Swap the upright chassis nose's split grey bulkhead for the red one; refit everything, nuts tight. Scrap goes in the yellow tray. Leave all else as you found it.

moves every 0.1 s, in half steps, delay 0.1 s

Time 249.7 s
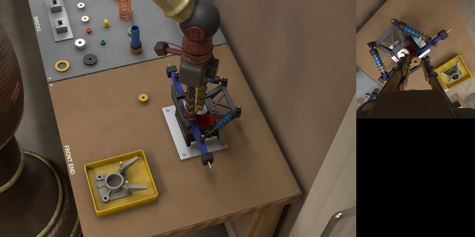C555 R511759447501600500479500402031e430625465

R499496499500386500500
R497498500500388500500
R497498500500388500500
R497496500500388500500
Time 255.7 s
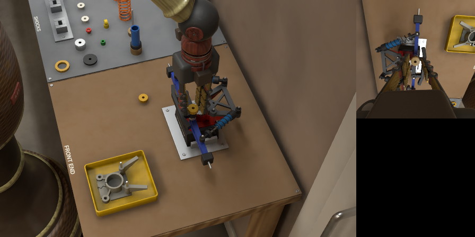C555 R511760447501600499414501450031e430625465

R499496499501386501500
R496496499501388501500
R496498499500388500500
R497496500500388500500
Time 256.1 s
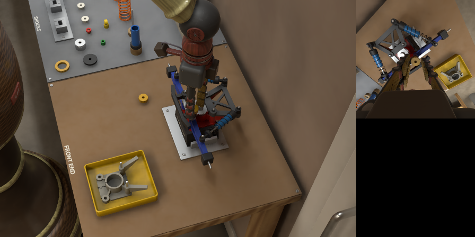C555 R511760447501600500479500402031e430625465

R497496500500388500500
R499496499500386500500
R499498499500386500500
R499498499499388501500
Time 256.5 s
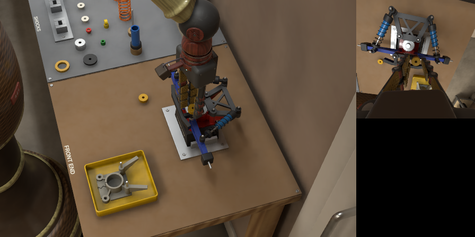C555 R511760447501600500559499419031e430625465

R497496500500388500500
R497496500500388500500
R497496500500388500500
R497496500500386500500
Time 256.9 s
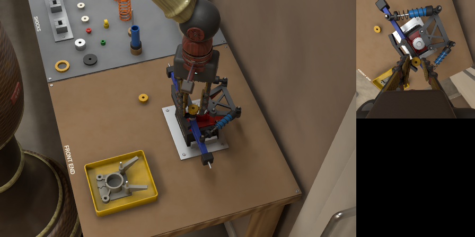C555 R511760447501600499599499489031e430625465

R499496499500386500500
R499496499500388500500
R497498500500396500484
R497498500500434500500
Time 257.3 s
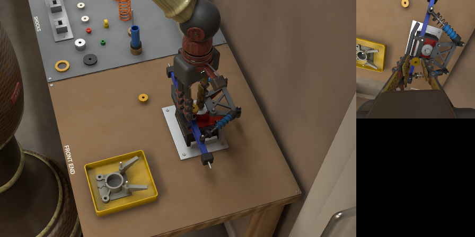C555 R511759447501600499575500566031e430625465

R496496499500474500500
hold
hold
R496496499
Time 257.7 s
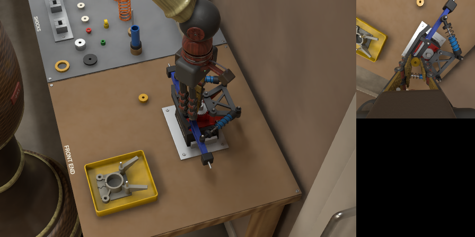C555 R511760447501600499560500580023e430625465

hold
hold
R496496499500500500490
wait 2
R496496499500548500500
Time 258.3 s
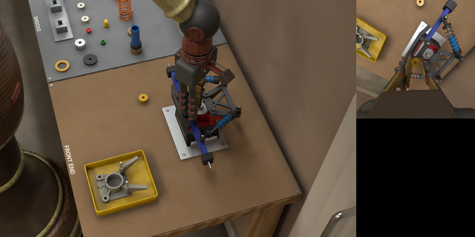C555 R511760447501600499560500580022e430625465

R496496499500594500500
R496496499500612500500
R496496499500614500500
R494496497500614500500
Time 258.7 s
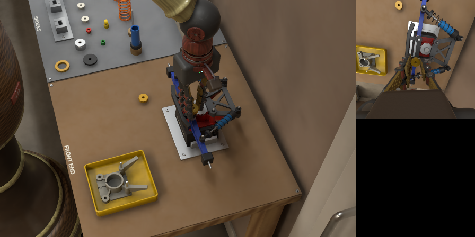C555 R512760447501600499592499538022e430625465

R494496497499616499500
R494496497499616499500
R493496499500614497500
R493496499501614499500
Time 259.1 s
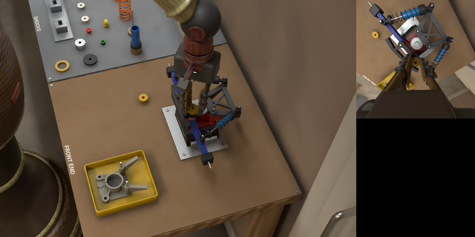C555 R512760447501600499590499457022e430625466

R493496499500616500500
R493496499500616500500
R493496499500614500500
R493496499500614500500
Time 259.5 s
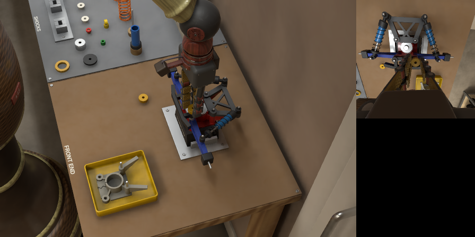C555 R512760447501600499528499404022e430625465

R493498501500616500500
R493498501500616500500
R493498501501614499500
R493498501501614499500
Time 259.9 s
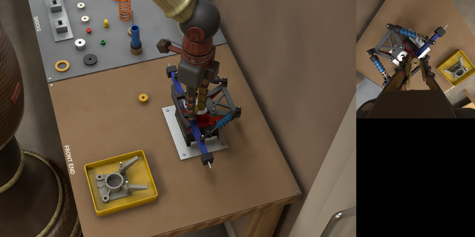C555 R512760447501600499448500415022e430625466

R493498501503616500500
R496498501503616500500
R496498501501614499500
R496498501501614499500
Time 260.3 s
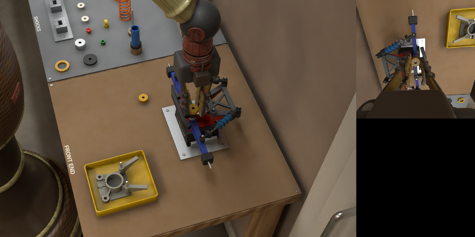C555 R512760447501600499402501482022e430625465

R496498501501614499500
R496498501500616497500
R496498501499616499500
R496498501499614499500
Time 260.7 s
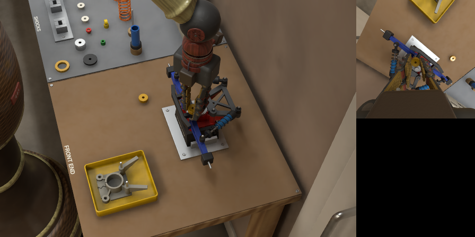C555 R511760447501600499421501561022e430625465

R497498500500606497510
R497498500499568499509
hold
R497498500500502500500
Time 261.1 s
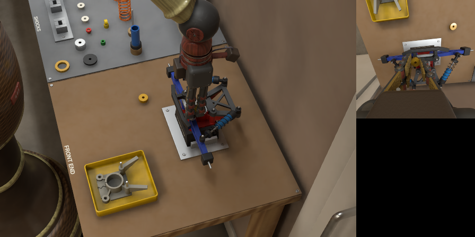C555 R511760447501600499479501598022e430625465

R497496500500490500500
R499496499500454500500
R499496499500414500500
R497496500500394500500
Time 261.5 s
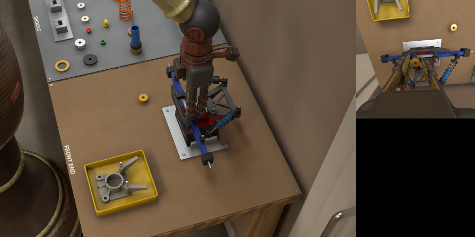C555 R511760447501600499467501594031e430625465

R497496500500390500500
R497496500500390500500
R497496497500390500500
R497496497500390500500
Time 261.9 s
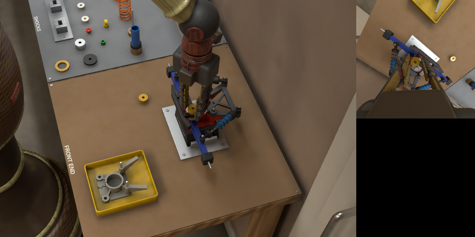C555 R511760447501600499409501542031e430625466

R497498500499390501500
R497498500499390501500
R497496500501390501500
R499496499501390501500
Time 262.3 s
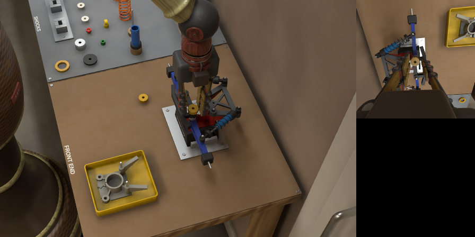C555 R511760447501600499407501463031e430625466

R499496499500390500500
R497496500500390500500
R497496500500390500500
R497498500499390501500
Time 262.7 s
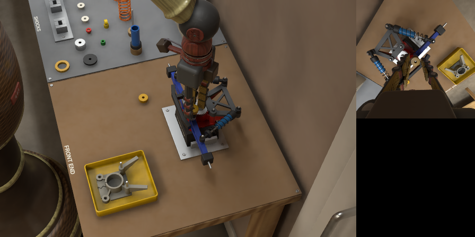C555 R511760447501600500463500407031e430625465

R499498499499390501500
R499496499500390500500
R499496499500390500500
R496496499500390500500
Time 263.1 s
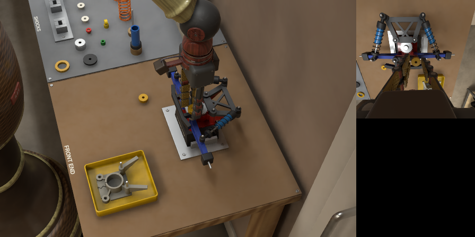C555 R512760447501600499542499409031e430625465

R497496500500390500500
R497496500500390500500
R497498500500390500500
R497498500500390500500
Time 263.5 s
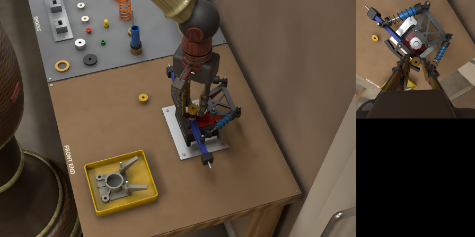C555 R511760447501600499595499468031e430625465

R499496499499390501500
R499496499499390501500
R497496500500398500485
R496496499500436500500
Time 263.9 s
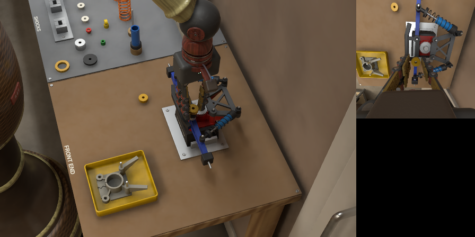C555 R511760447501600499588500547031e430625466

R496496499500476500500
hold
hold
hold
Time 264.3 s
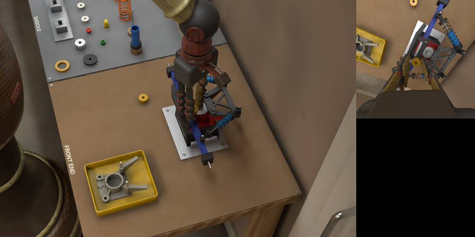C555 R511760447501600499571500571030e430625465

hold
hold
hold
R497496497500544500490
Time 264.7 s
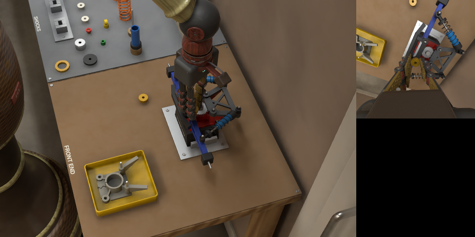C555 R511760447501600499571500570022e430625466

R497496497500588500500
R496496496500608500500
R494496497501610499500
R494496497500610497500
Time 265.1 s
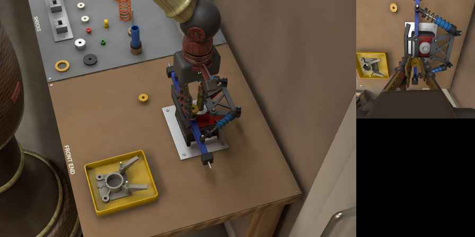C555 R512760447501600499596499527022e430625465

R494496497500610500500
R494496497500610500500
R493496499500612500500
R493496499500612500500
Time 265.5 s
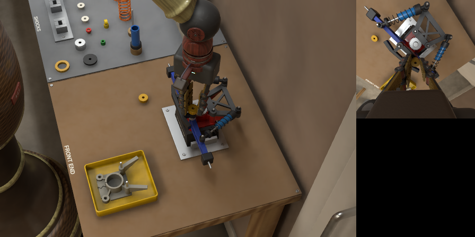C555 R512760447501600499587498450022e430625465

R493496499500610500500
R493496499500610500500
R492496500500610500500
R492496500500610500500
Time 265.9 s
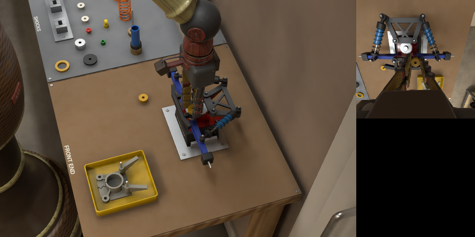C555 R512760447501600499524499403022e430625465

R493496501500610500500
R493496501500610500500
R493496501501610499500
R493496501501612499500
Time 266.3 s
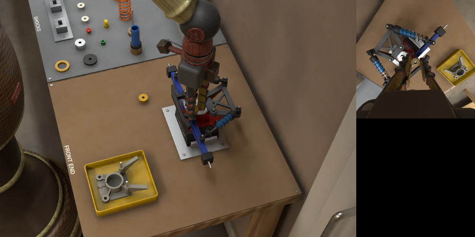C555 R512760447501600499447500415022e430625466

R494496503503610500500
R496496501501594501500
R496496501500578500500
R497496500500572500500
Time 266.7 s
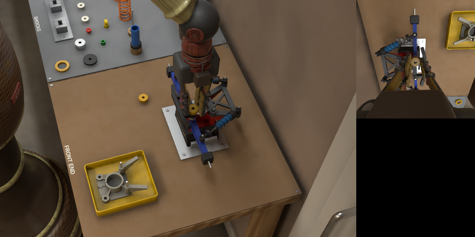C555 R511760447501600499403501474022e430625465

R497496500501570499500
R496496499501570499500
R496496499500570500500
R494498497500570500500
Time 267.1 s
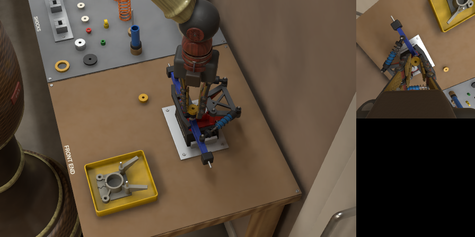C555 R512760447501600499403502524022e430625465

R494496497500570500500
R494496497500570500500
R493496499500566500500
R493496499500544500500
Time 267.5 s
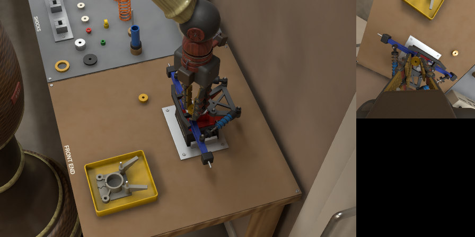C555 R512760447501600499426501567022e430625465

hold
hold
hold
R496496499500500500500
hold
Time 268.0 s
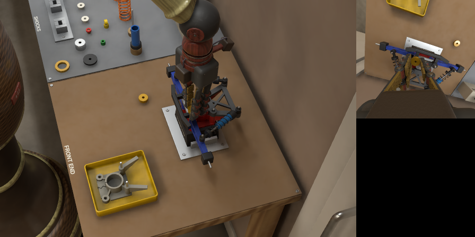C555 R512760447502600499439501580022e430625465

hold
hold
R499496499
hold
hold
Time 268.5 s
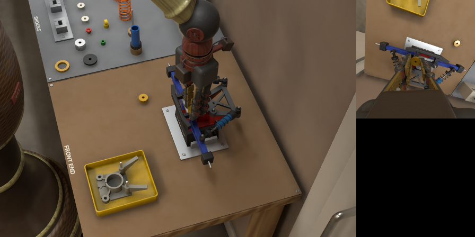C555 R512760447502600499439501579022e430625465

hold
R496496499500500500515
R496496499500502500500
R493496499
R493496499500504500500
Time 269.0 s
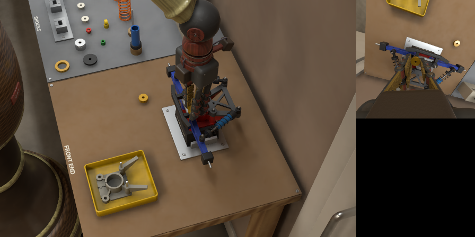C555 R512760447502600499439501580023e430625465

hold
hold
hold
hold
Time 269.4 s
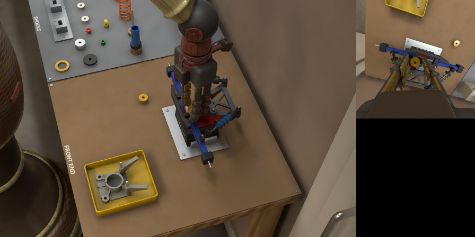C555 R511760447501600499441501580037e430625465

R497494500
R497476500500498500500
R494458503500494500500
R482452516500476500500
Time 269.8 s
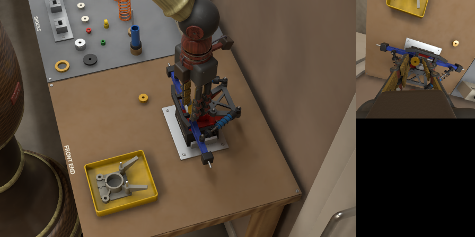C555 R511757447501600499440501580037e429624466

R466460531500456500500
R455478543499440501500
R452494545499430501500
R455508543500426503500
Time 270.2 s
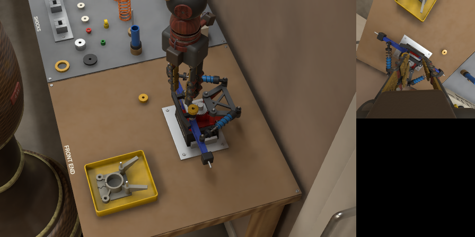C555 R504751454502600499416502554037e422617469

R459512538501426501500
R463514534501426501500
R463516531501426501500
R465518527501426501500
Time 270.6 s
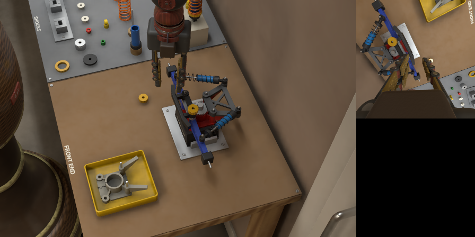C555 R496754463501600499400501502037e418615473

R468520527500426500500
R468524527500426500500
R469526526500426500500
R470530524501426501500
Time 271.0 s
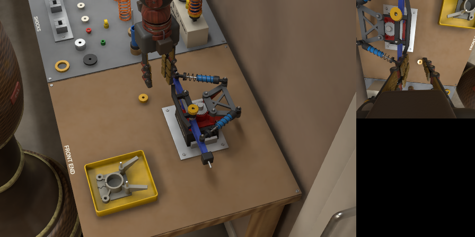C555 R489760469501600499414501449037e417614476

R472532523500424503500
R475536523500424500500
R476540521500426500500
R475548520500426500500
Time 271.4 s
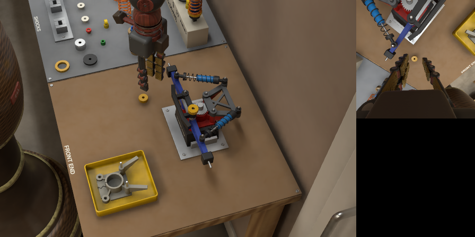C555 R484768474501600499454500411037e418616478

R477554517500428500500
R483558511500436500500
R487554507500446500500
R492540503500464500500
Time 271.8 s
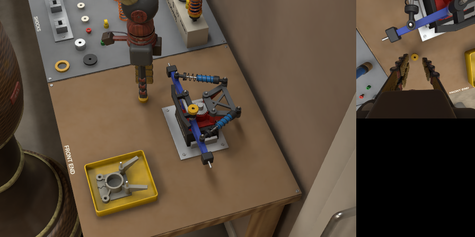C555 R481780478501600499502499400037e422622480

R494524500500482500500
R497508500
R499500499501498499500
hold
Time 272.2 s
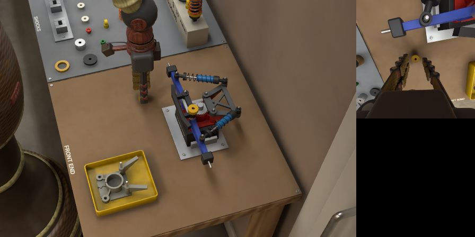C555 R480785478501600499515499401037e426626480

hold
R499496499
hold
R499502499
R499512499
R497518497
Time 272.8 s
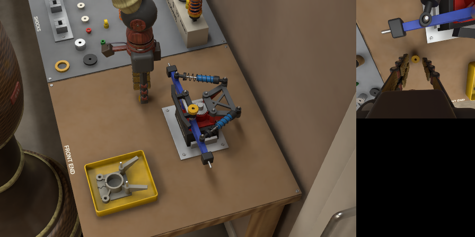C555 R480786478501600499515499401037e426626480

R497518497
R497512497500500500478
R497506500
R497500500
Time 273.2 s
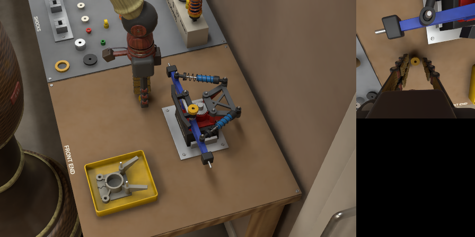C555 R480790478501600499515499401037e428629480

hold
hold
hold
hold
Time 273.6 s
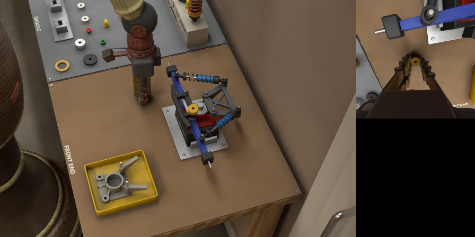C555 R480790478501600499515499401023e429629480

hold
hold
R499474499500490500490
R500450497500478500500
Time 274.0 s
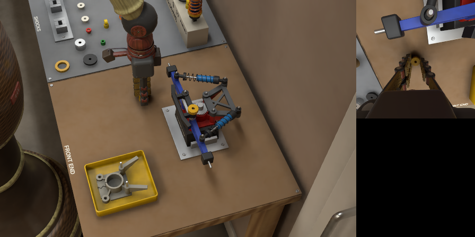C555 R480790478501600499515499401022e429629480

R504430496500456500500
R504428493501436501500
R510434490500426503500
R514444489499424501500
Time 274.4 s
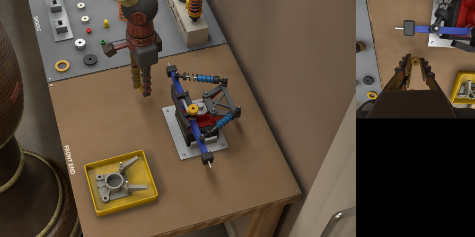C555 R481778477501600499545499411022e422621480

R518450487500424500500
R518454487500424500500
R520456486500426500500
R521460484500426500500
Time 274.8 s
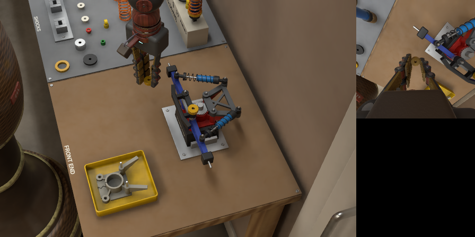C555 R485767475501600499586499448022e418616479

R524462482500424500500
R525464480499424501500
R528466480499424501500
R532468479500424500500
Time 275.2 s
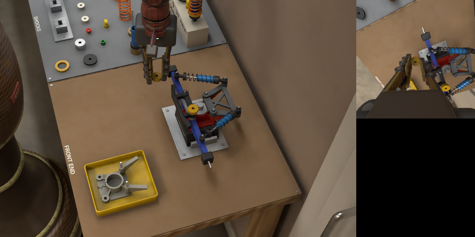C555 R490760472501600499600499501022e417614478

R537470474500424500500
R540476472500424500500
R545482469500428500500
R547490467500436500500
